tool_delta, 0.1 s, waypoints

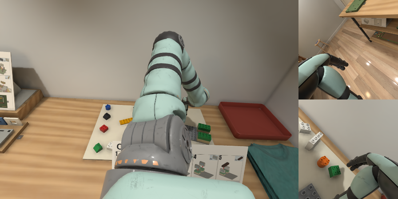R 229 547 605, 1 100 1, 3 -1 100, 76, tips 13 -5 104, 20 84 105, 6 83 105. L -297 525 -210, 5 100 -1, 99 -5 -11, 81, tips 13 10 103, 18 -89 104, 3 -89 105. Base. Head -84 38. Camera 1446, 4 62 78, 100 -6 0

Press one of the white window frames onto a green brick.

R558530496501501486501t500500500i500500500m500500500 L500501500500500500500 B500499500 E501500
